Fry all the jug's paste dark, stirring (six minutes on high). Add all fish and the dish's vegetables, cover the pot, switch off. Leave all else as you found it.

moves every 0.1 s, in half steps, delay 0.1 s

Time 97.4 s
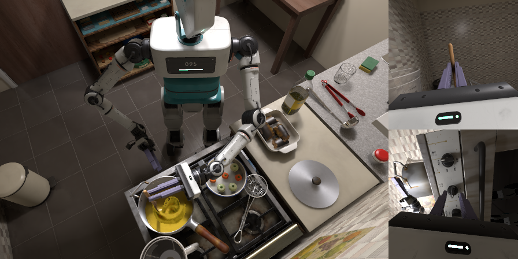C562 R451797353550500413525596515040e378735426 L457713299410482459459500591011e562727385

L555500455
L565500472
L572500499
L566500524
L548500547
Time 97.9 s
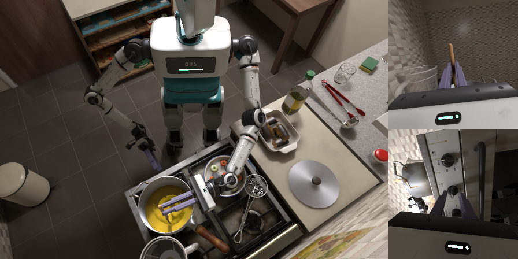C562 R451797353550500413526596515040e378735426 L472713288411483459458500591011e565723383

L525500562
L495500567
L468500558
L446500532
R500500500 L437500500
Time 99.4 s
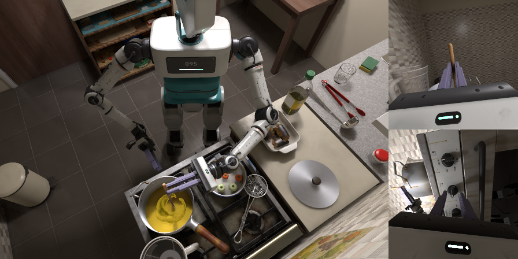C562 R451797354550500413525596515040e378735426 L472713304411483458458500591011e579731391

L448500457
L469500438
L497502432
L523500434
L545500447
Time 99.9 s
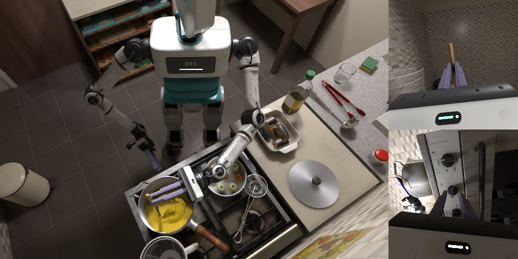C562 R451797353550500413525596515040e378735426 L460713294410482459459500591011e561726385

L560500464
L571500485
L572500508
L563500532
L549498550
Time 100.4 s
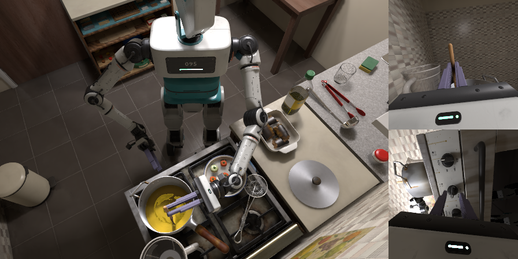C562 R451797353550500413525596515040e378735426 L474713286411483459458500591011e566723384

L530500564
L510500571e565520537
L485500569
L466500564
L448500548
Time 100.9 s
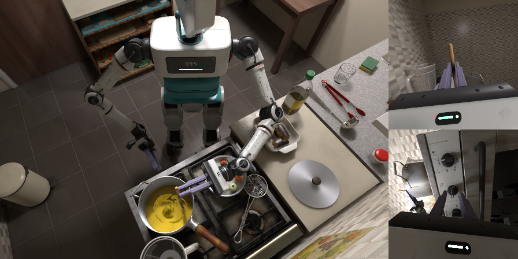C562 R451797353550500413525596515040e378735426 L482713304411483458458500591011e585730393

L435498532
L430500508
L432500487
L441500463
L455500452
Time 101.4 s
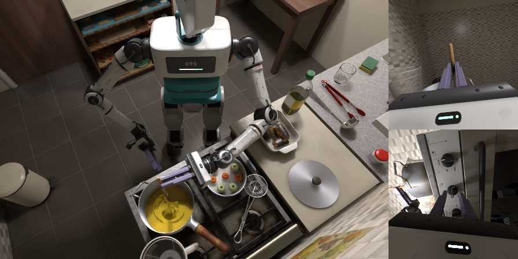C562 R451797353550500413525596515040e378735426 L465713309411482459458500591011e577732391

L475500466
hold
hold
hold
hold
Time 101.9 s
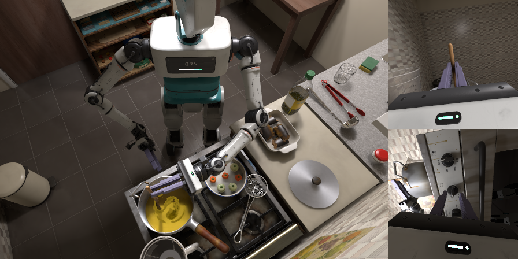C562 R451797353550500413525596515040e378735426 L459713303411483459458500591011e568730388

L505500467
L512500438
L529500438
L548500455
L562498484
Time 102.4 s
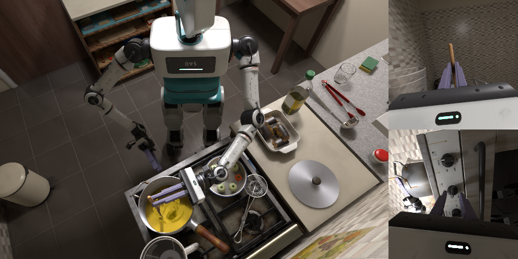C562 R451797353550500413526596515040e378735426 L462713293410483459459500591011e562726385

L565498511
L547500538
L522500558
L483500553
L453500535e497506503
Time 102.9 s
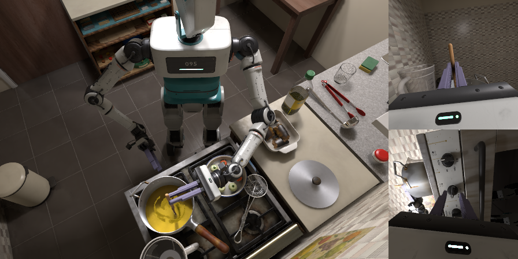C562 R451797353550500413525596515040e378735426 L475713298411483458458500591011e576729389

L448500496
L462498461
L501500449
L539500457
L561500488
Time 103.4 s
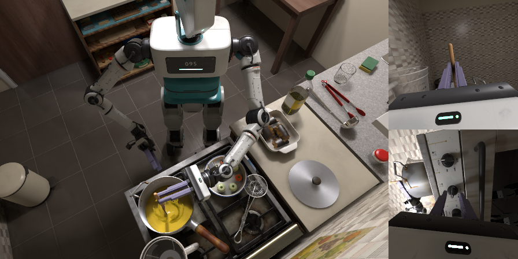C562 R451797353550500413526596515040e378735426 L467713295410482459459500591011e568727386

L560498522
L535500551
L507500568
L476500564
L452500550
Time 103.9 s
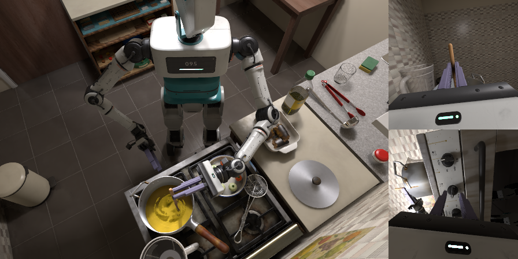C562 R451797353550500413525596515040e378735426 L478713302411483458458500591011e581730392

L436500526
L430500502
L435500474
L445500454
L466500439
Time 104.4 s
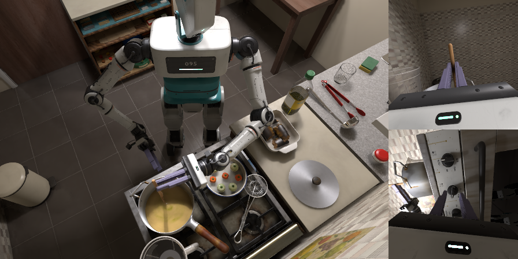C562 R451797353550500413525596515040e378735426 L462713306411482459458500591011e572732390

L489498431
L513500430
L533500436
L550502451
L563500467
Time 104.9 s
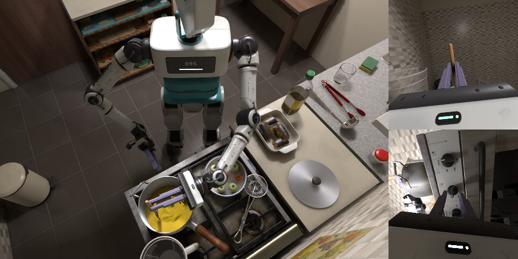C562 R451797353550500413525596515040e378735426 L461713289410482459459500591011e556723383

L572500488
L572500510
L562502534
L549500550e587528531
L528500563e579526534
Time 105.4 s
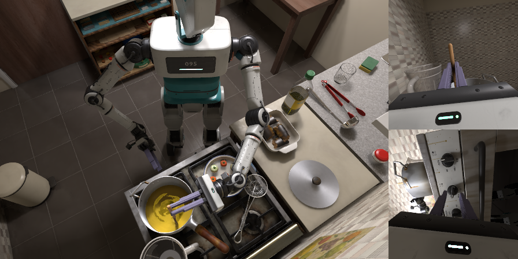C562 R451797353550500413525596515040e378735426 L478713288411483458458500591011e569725385

L508500570
L482498570
L462500562
L444500542
L434498519
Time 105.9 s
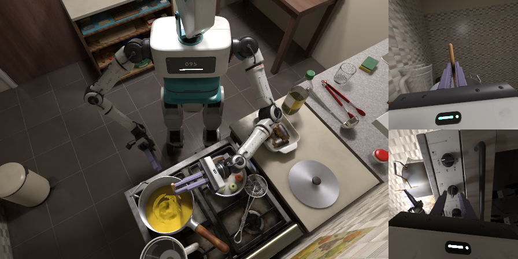C562 R451797353550500413525596515040e378735426 L478713306411483458458500591011e584731394

L432500492
L440500467
L463498446
L490500435
L523500443
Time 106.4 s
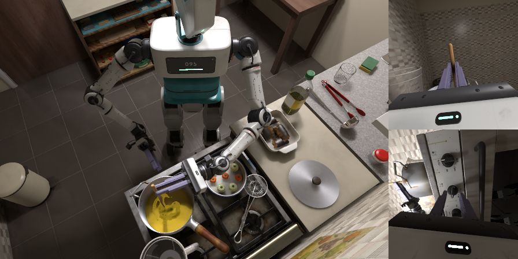C562 R451797353550500413525596515040e378735426 L463713302410482459458500591011e569731388

L548500461
L558500495
L549498528
L512500550
L475500550
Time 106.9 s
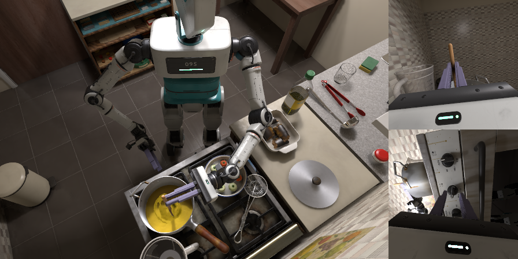C562 R451797353550500413525596515040e378735426 L473713296411483458458500591011e573729388

L449500518
L446500478
L471500449
L504500437
L538500449
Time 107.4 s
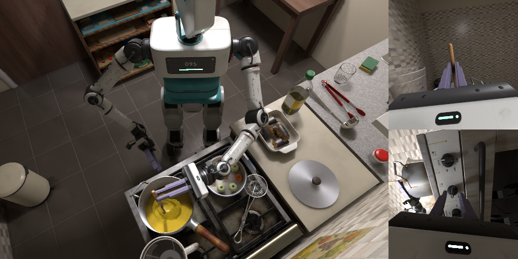C562 R451797353550500413525596515040e378735426 L464713299410482459459500591011e566729387

L560500470
L569500500e555498509
L563498530
L544500552
L525500562
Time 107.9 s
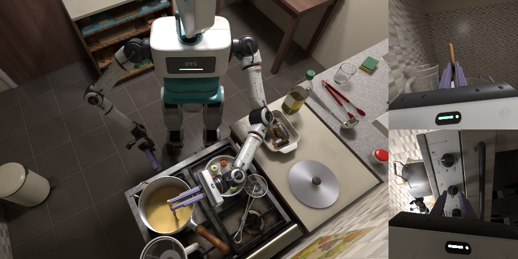C562 R451797353550500413525596515040e378735426 L478713292411483458458500591011e573727387

L509500542
L502500516
hold
hold
hold
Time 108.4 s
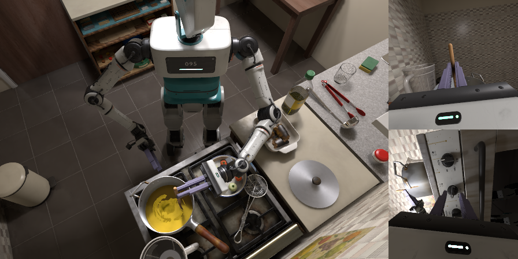C562 R451797353550500413525596515040e378735426 L482713301411483459458500591011e582730392

hold
L501500498
hold
L501498498
hold
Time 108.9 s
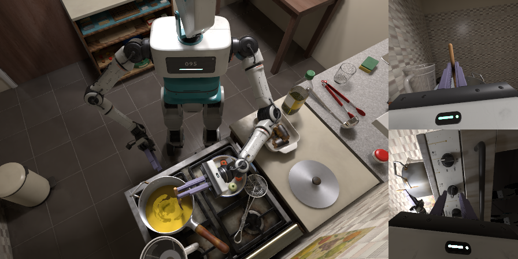C562 R451797353550500413525596515040e378735426 L482713301411483459458500591011e582730392

hold
hold
hold
L486500529
L469500554
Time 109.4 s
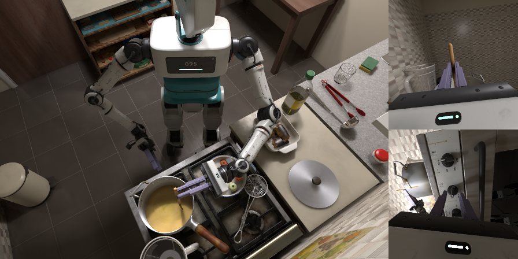C562 R451797353550500413525596515040e378735426 L482713301411483459458500591011e582730392

L450500553
L438500535
L431500511
L430500491
L437500468
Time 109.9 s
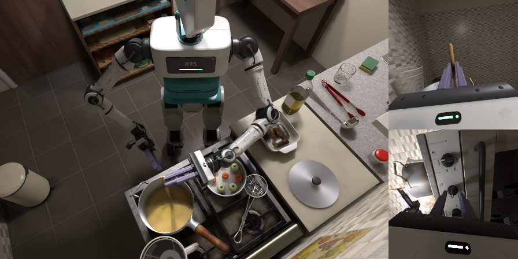C562 R451797353550500413525596515040e378735426 L468713311411483459458500591011e580733393

L449500449
L470498436
L489500431
L513500432
L532500437
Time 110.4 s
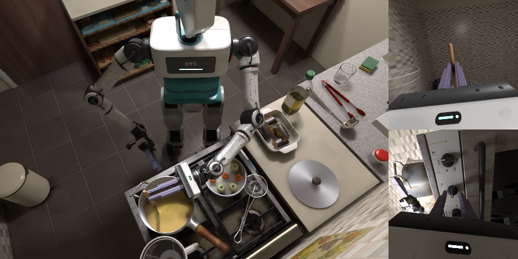C562 R451797353550500413525596515040e378735426 L457713297410482459459500591011e560728386

L553500450
L565500468
L572502493
L569500517
L556500538e583524525
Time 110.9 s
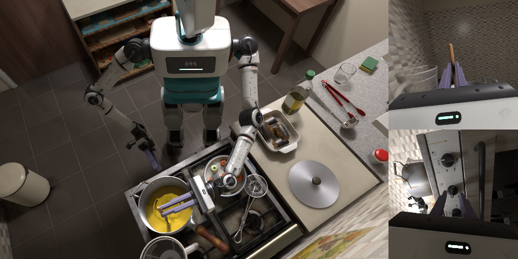C562 R451797353550500413526596515040e378735426 L471713286411483459458500591011e561723383

L540500555
L513500568
L487500568
L459498553
L442500532
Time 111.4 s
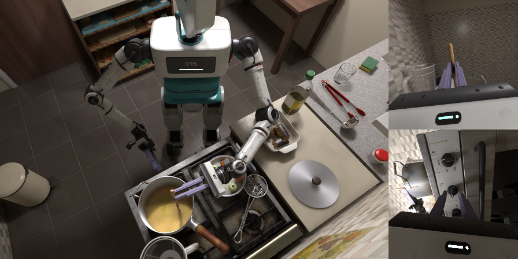C562 R451797353550500413525596515040e378735426 L479713299411483458458500591011e580730391

L435500500
L446498469
L478498448
L514500445
L544500470
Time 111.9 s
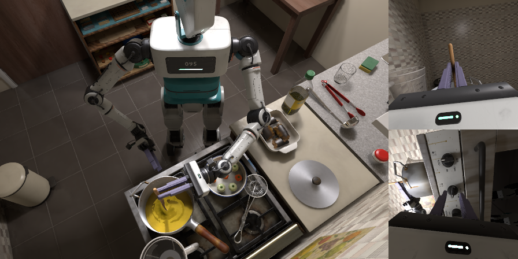C562 R451797353550500413526596515040e378735426 L465713299410482459458500591011e569730388

L554500505
L534500538
L498500558
L462500545
L440500519
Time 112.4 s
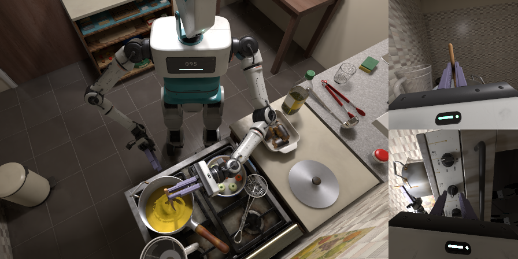C562 R451797353550500413525596515040e378735426 L473713302411483458458500591011e577731391

L438500482
L452500453
L481500436
L508500432
L534498443
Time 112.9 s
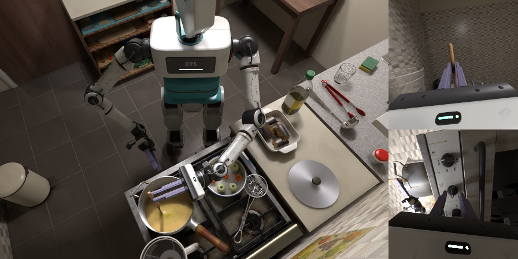C562 R451797353550500413525596515040e378735426 L461713296410482459459500591011e562729386

L554500457
L568500480
L573500501
L564500528
L551500549e583524529
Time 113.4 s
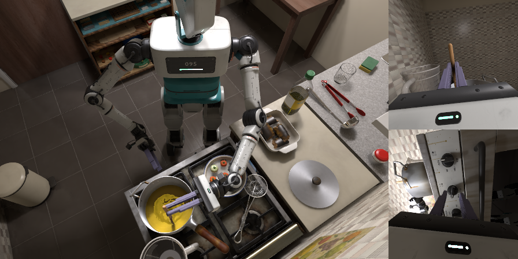C562 R451797353550500413525596515040e378735426 L475713287411483459458500591011e565725384

L533500563
L512500572
L487500570
L467498564
L450498549
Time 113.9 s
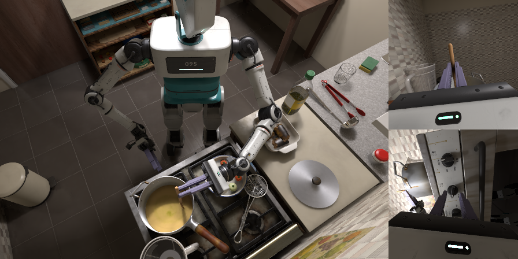C562 R451797353550500413525596515040e378735426 L482713304411483458458500591011e584731394

L437500533
L428500512
L428500490
L438500466
L452500448
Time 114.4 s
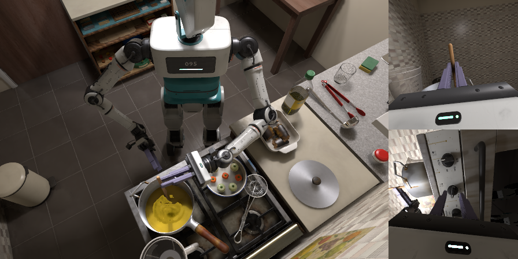C562 R451797353550500413525596515040e378735426 L465713310411482459458500591011e577733392

L474498437
L495500431
L520500435
L540500445
L560500464
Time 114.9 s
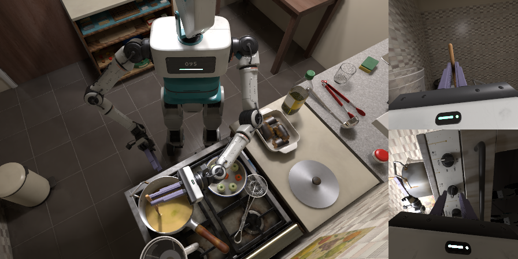C562 R451797353550500413525596515040e378735426 L460713294410482459459500591011e560727385

L567500488
L564500517
L551500540
L528500533
L508500512
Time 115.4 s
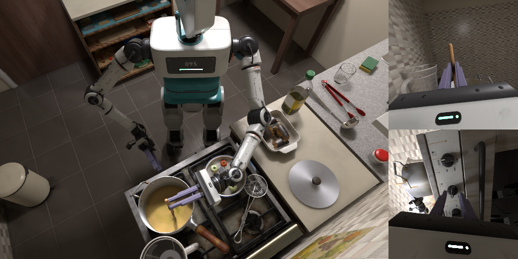C562 R451797353550500413525596515040e378735426 L475713292411483458458500591011e572728388

hold
hold
hold
L491500529
L478500554e532514517
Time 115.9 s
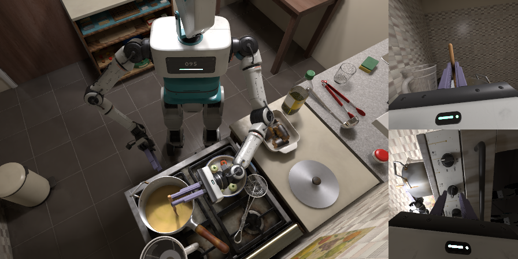C562 R451797353550500413525596515040e378735426 L477713295411483459458500591011e573729388

L457500541
L444500510
L456500471
L487500447
L527500455
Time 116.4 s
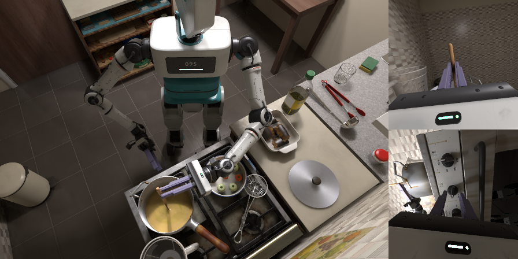C562 R451797353550500413525596515040e378735426 L467713301410483459458500591011e571731388

L555500481
L555500518
L538500550
L502498564
L471498562
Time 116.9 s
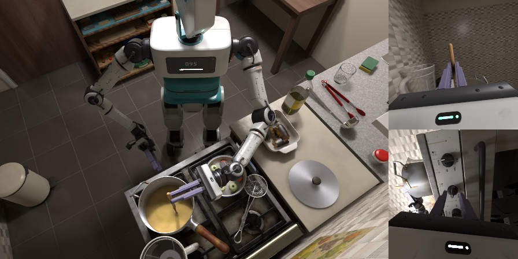C562 R451797353550500413525596515040e378735426 L477713299411483458458500591011e577730390

L445500540
L434502514
L432500486
L441500463
L461498443
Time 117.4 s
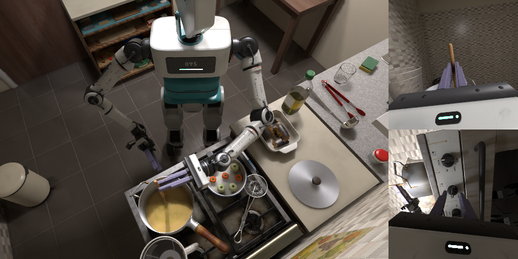C562 R451797353550500413525596515040e378735426 L465713307411482459458500591011e572733390

L483500430
L509500430
L528500436
L549500449
L564500465
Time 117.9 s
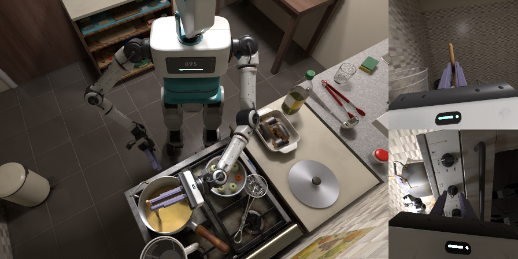C562 R451797353550500413525596515040e378735426 L460713291410482459459500591011e556725384

L572502488
L572500508
L563500532
L550500548e584528532
L531500562
